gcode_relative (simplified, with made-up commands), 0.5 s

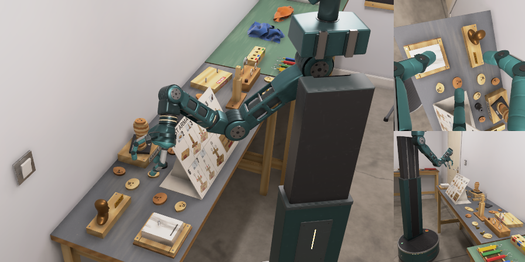R -14 563 321, -7 46 -88, 96 28 7, 80, tips 0 -48 153, 42 24 152, -41 24 153. Base. Camera -1349 575 1409, 80 -11 -58, -13 -99 0

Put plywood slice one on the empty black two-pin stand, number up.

G91 G1 X0.0 Y0.0 Z0.0 A0.0 B0.0 C0.0 S80.0
M100 (base) 92.0 -1.2 -1.6
